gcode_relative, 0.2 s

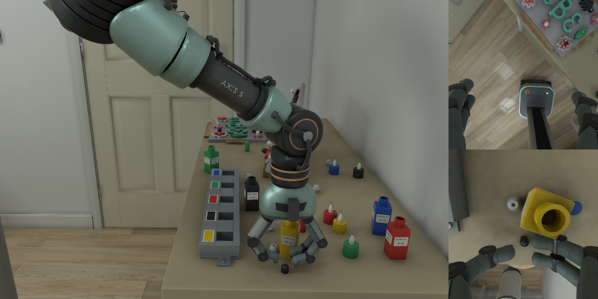R 256 -599 22, -1 0 -100, 78 -62 0, 19, tips 0 -18 130, 12 17 130, -12 17 131. L 578 186 286, 0 0 -100, 0 -100 0, 126, tips 0 75 145, 12 -74 147, -12 -74 147. Base. Camera -192 -948 420, 63 70 -33, 74 -67 0

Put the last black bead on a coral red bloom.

T1 G91 G1 X-0.1 Y0.0 Z-8.7 A0.1 B-0.6 C-0.5 S18.7
